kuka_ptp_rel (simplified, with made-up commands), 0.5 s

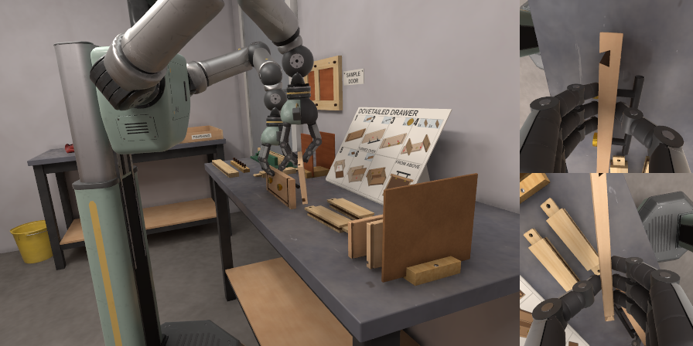R joints 123 33 -115 117 -72 23 -3, 462 -147 976, -2 2 -100, -100 8 2, 6, tips 0 -12 144, 23 12 146, 0 11 146, -23 11 146. L joints 111 33 -115 126 -64 11 17, 398 107 887, -7 -9 -99, 96 27 -10, 12, tips 0 16 145, 23 -14 146, 0 -14 146, -23 -13 146. Torso joints 678. Base. Camera 381 -1019 1141, -3 97 -22, 100 1 -7

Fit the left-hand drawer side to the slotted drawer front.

R: PTP_REL {A1 0.47, A2 -5.44, A3 5.51, A4 3.99, A5 2.23, A6 1.95, A7 47.31}
R: GRIP(0.0)
L: PTP_REL {A1 0.03, A2 0.00, A3 0.02, A4 -0.03, A5 -0.02, A6 0.07, A7 -0.02}
L: GRIP(0.0)
